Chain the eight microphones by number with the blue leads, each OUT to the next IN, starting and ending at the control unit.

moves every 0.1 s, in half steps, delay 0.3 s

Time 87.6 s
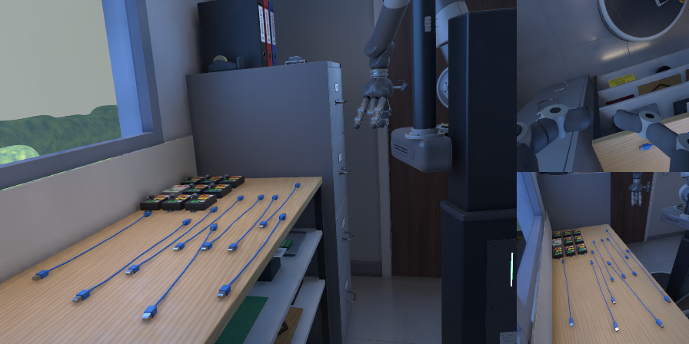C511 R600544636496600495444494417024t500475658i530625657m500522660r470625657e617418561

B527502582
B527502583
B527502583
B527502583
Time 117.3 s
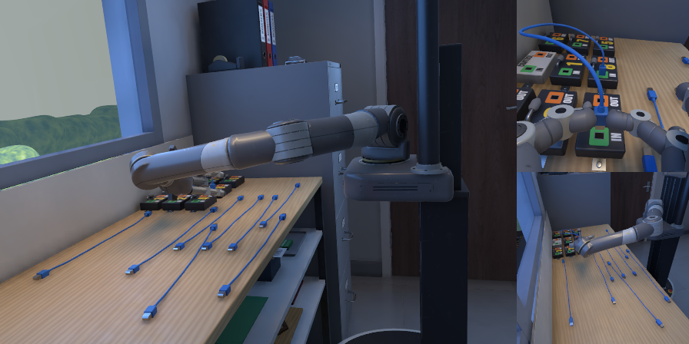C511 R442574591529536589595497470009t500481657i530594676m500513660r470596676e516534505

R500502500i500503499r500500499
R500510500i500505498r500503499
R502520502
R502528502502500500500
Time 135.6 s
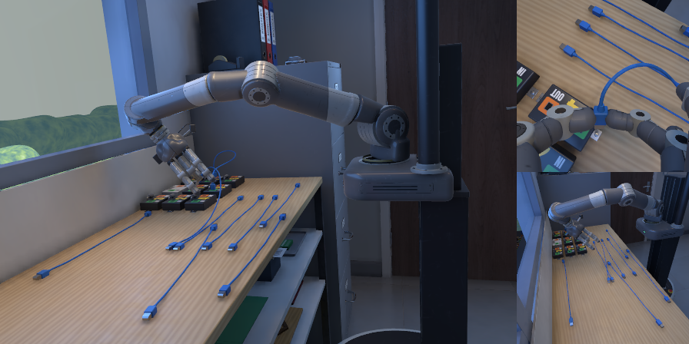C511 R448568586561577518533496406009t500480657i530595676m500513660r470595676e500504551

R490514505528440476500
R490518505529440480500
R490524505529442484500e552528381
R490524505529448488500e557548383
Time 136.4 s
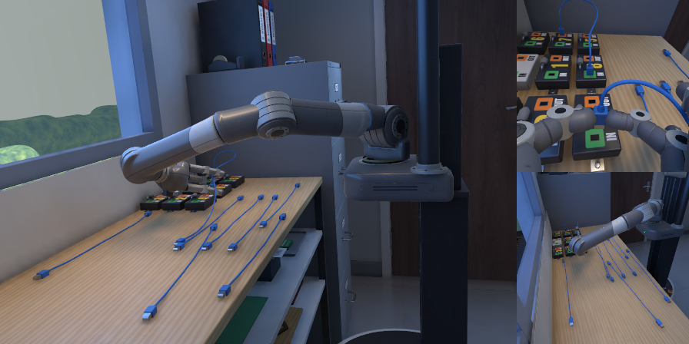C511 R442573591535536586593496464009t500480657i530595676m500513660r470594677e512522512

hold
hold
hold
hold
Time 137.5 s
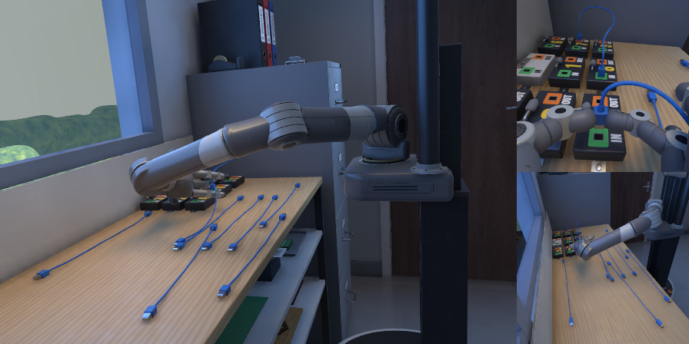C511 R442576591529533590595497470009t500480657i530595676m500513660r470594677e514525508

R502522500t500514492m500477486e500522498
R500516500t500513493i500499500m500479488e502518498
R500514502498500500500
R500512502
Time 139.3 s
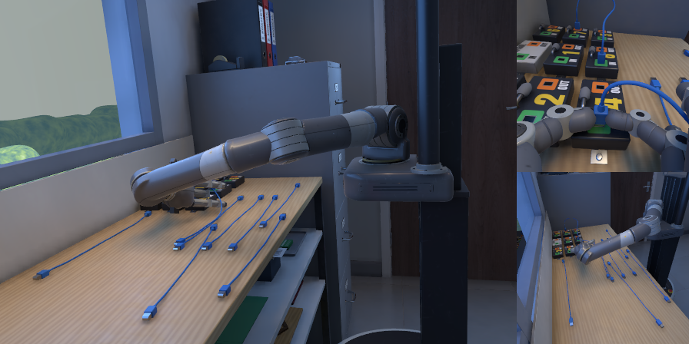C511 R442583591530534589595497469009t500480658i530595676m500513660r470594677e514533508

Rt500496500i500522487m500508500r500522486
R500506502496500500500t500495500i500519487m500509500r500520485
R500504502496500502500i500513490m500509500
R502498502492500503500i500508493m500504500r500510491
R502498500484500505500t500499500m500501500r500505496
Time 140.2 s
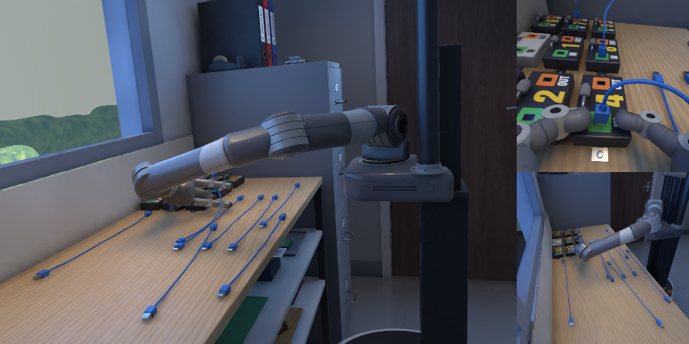C511 R442584591529546584595497469025t500475657i530624658m500523660r470623659e514525508

R502496504443502516500
R500496504441502516500
R500496504441502516500
R502498504443502516500
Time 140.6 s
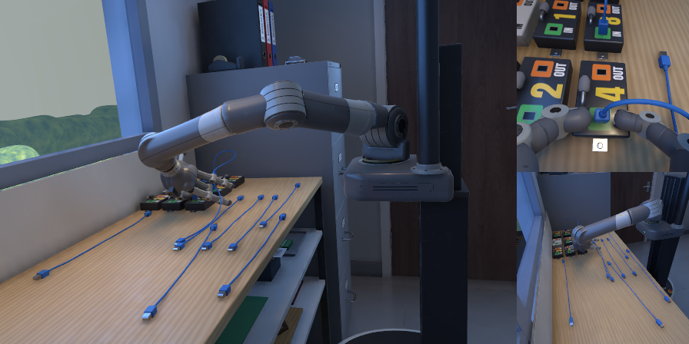C511 R442584592523577560595496469023t500476657i530624657m500522660r470623659e515503515

R502498502447502515500
R500498502453502513500
R500498502465502510500
R502498502478500507500
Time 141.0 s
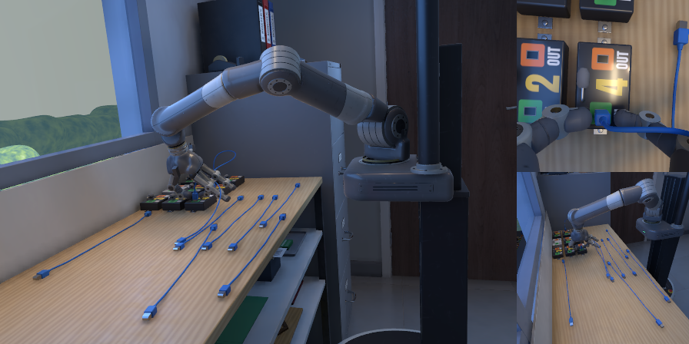C511 R442584591512597522595495470023t500476657i530624657m500522660r470623659e515485532

R500500500488500503500
R500500500
hold
hold
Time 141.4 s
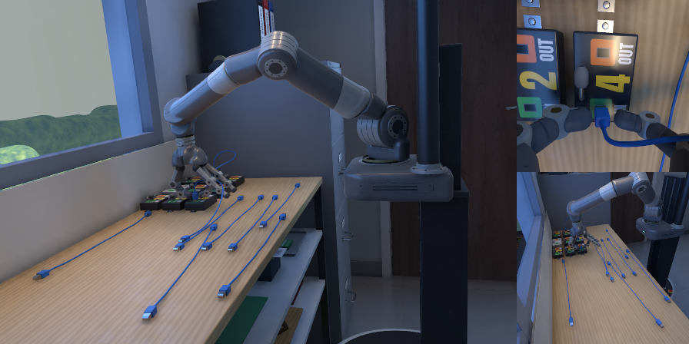C511 R442584591505600499595495470023t500476657i530624657m500522660r470623659e516480541

R500496500
R500496500
R500496500
hold
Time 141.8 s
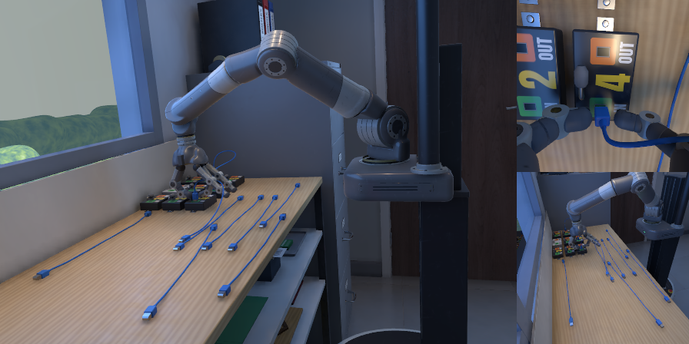C511 R442584591505600498595495470023t500476657i530624657m500522660r470623659e516479542

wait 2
Rt500504500m500495500r500502498
hold
Rt500504500m500495500
Rt500503500m500495500
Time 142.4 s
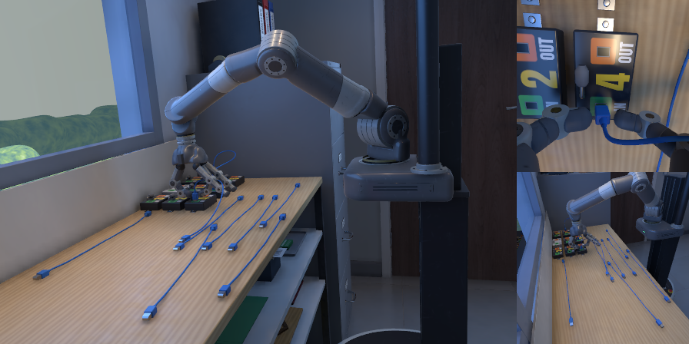C511 R442583591505600498595495470023t500476657i530624657m500522660r470623659e516479542

Rt500503500m500495500
Rt500499500m500499500
Rt500508495i500497503m500485491r500500499
Rt500518489i500493506m500472480r500497502
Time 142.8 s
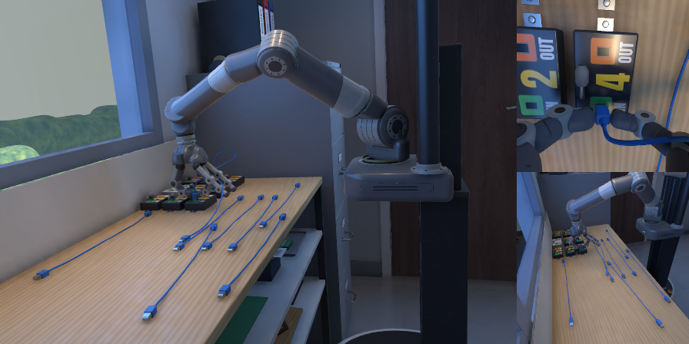C511 R442583591505600498595495470013t500480658i530624657m500517660r470622659e516479542

Rt500524484m500464472r500494505
Ri500492506m500466474r500494505
R502496500i500492506m500465474r500495503
R502494500t500524484i500492506m500465473r500496503
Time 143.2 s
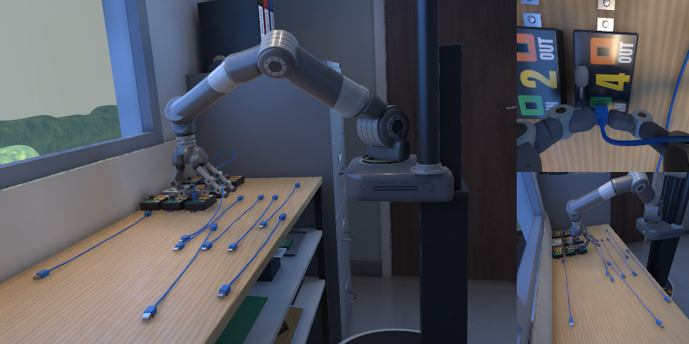C511 R442583591505600498595495470010t500481657i530620661m500514659r470617664e516479542

R502484502i500492505r500496502
R502468504t500525484i500492505m500464472r500494503
R505452512i500492505r500496502
R508444525i500492505r500493504
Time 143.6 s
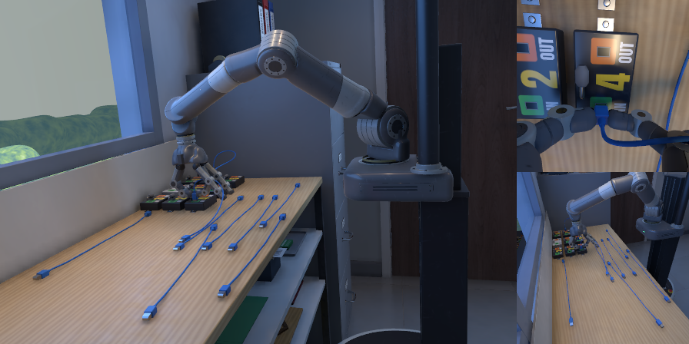C511 R442583591505600498595495470009t500481657i530611668m500514659r470610669e516479542

R513444545i500494503r500493504
R520452567498500498500
R525468586
R526484596i500497501r500498501
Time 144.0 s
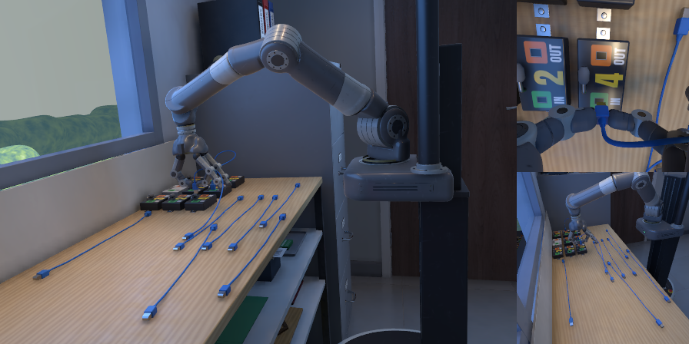C511 R443572595505600498595495470009t500482657i530601674m500514660r470603673e519474545

R530496602498500498500
R531500606i500497501r500498501
R532506602498500500500
R528512596498500500500
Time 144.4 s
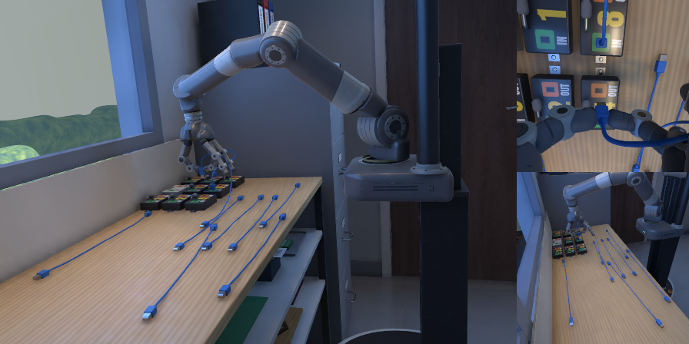C511 R449566614506600497595494470009t500482658i530597675m500514660r470598675e518473556

R523522580
R518534559
R512534537500500500500
R505524516
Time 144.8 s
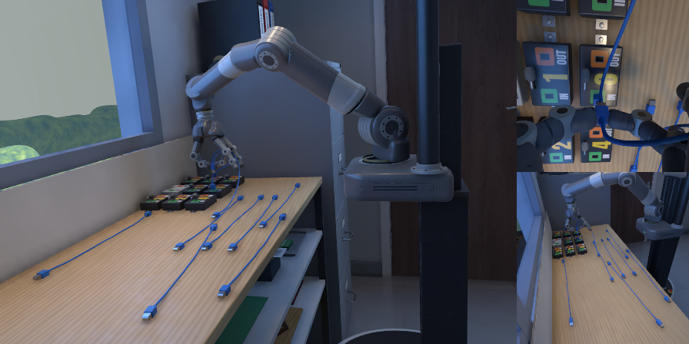C511 R456568636507600495595492470009t500482657i530595676m500514660r470597676e514476569

R502514504
R500506500
hold
hold
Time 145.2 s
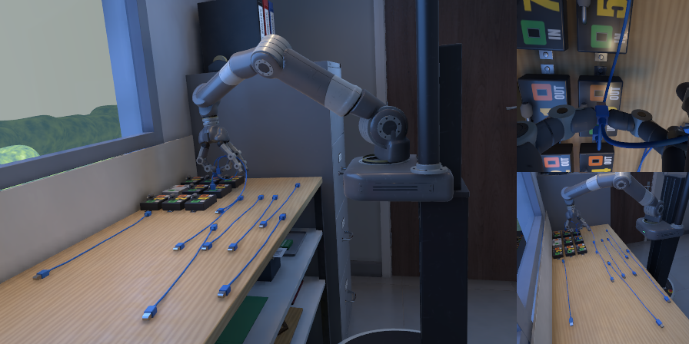C511 R458574643507600495595492471009t500482657i530595676m500514660r470597676e512479572

hold
R500508500
R500516500
R500526500
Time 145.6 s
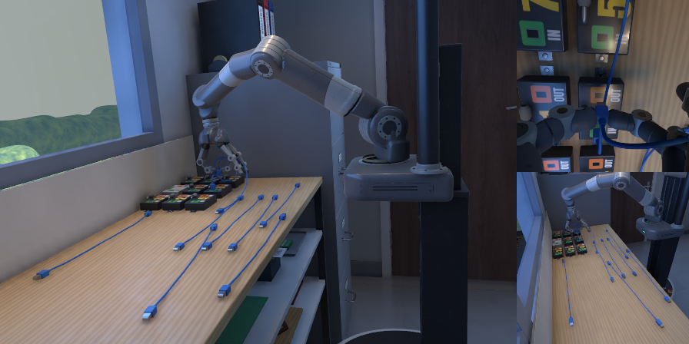C511 R458575643507600495595492470009t500482657i530595676m500514660r470597676e512479572

R500530500
R500526502500500498500
R500520502
R502516500
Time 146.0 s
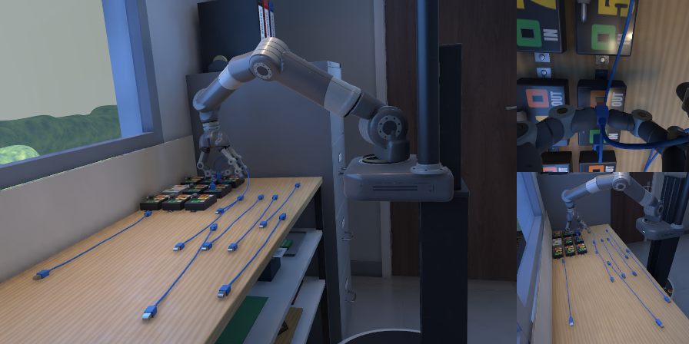C511 R458580643507600495595492471009t500482657i530595676m500514660r470597676e511481572

R502508500
R502508500
hold
hold
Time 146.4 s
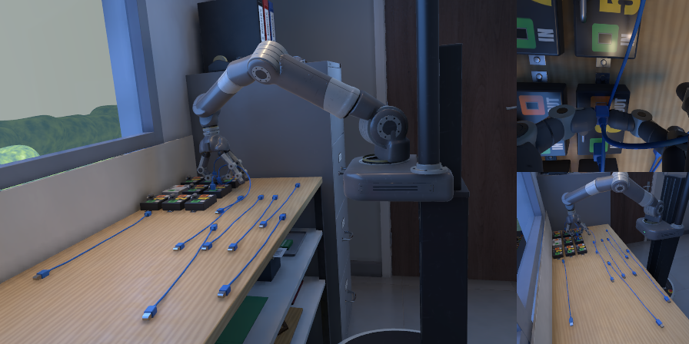C511 R458582643507600495595492470009t500482657i530595676m500514660r470597676e510482573

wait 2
R500506500
R500510500
R500516500
R500524500
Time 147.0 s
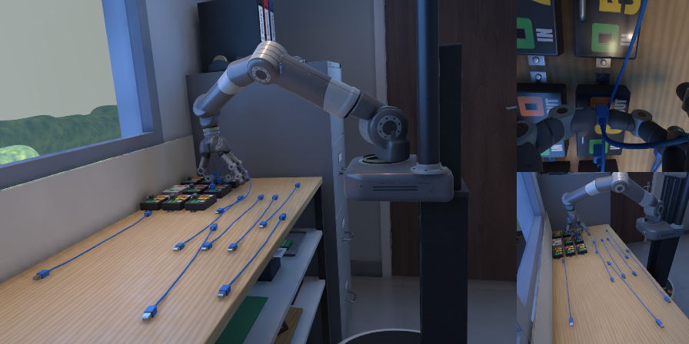C511 R458583643507600495595491470009t500482657i530595676m500514660r470597676e510483573

R500528500
R500530500
R502526500
R502528500
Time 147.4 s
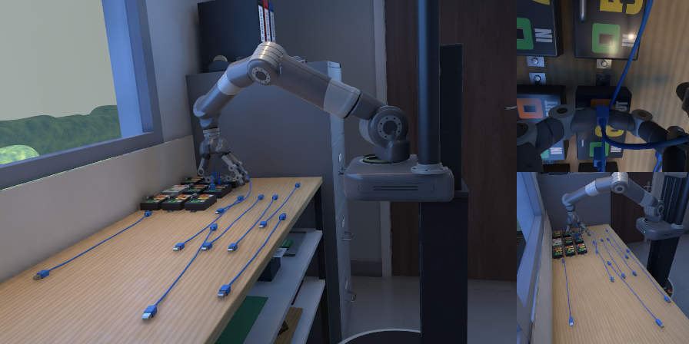C511 R458585644507600495595492471009t500482657i530595676m500515659r470597676e509484573

hold
hold
hold
R502518500t500521488i500503499m500466477r500502499
R502508500t500508495i500514493m500483490r500513492
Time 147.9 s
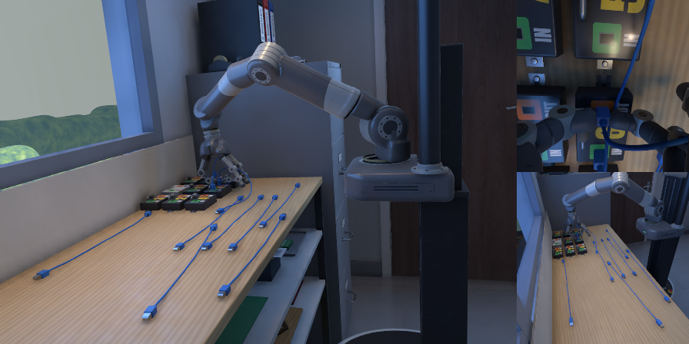C511 R458585643507600496595493471010t500482656i530595676m500515659r470597676e509484572

R502506500t500492502i500517491m500506499r500517490
R500504500t500486502i500520487m500515501r500521485
R500498500t500485502i500515489m500517502r500516489
R500484500i500513490m500515502r500511491
R502466498t500496500m500510501r500506495
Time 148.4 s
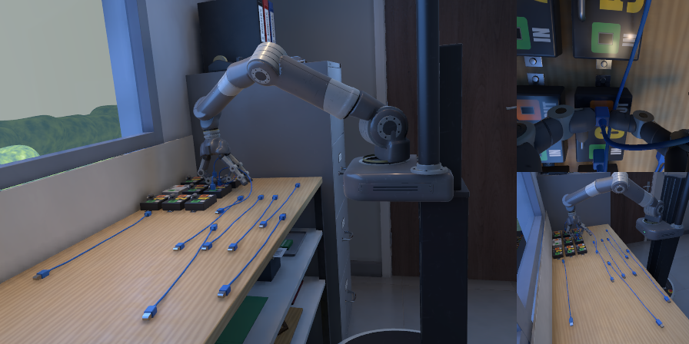C511 R458585643508600495595491470025t500474658i530615665m500523659r470616664e509484572

R502454496498502502500m500502501
R501444486498504502500m500497500
R502436474496506502500
R505442454494510502500m500497500
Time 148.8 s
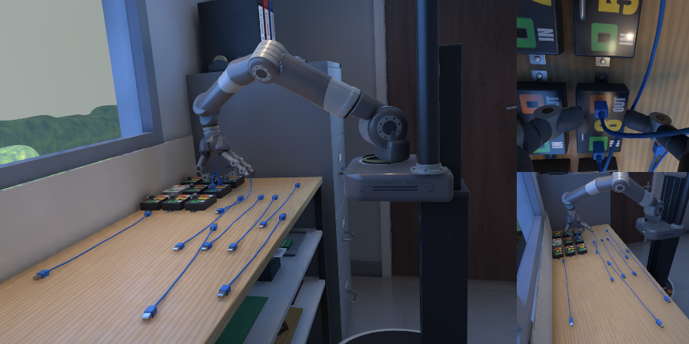C511 R458579643507600495595492470043t500468658i530624657m500534660r470624657e511480572

R508454438492514501500
R509472424490516503500
R509486416490518505500
R508496412490520505500
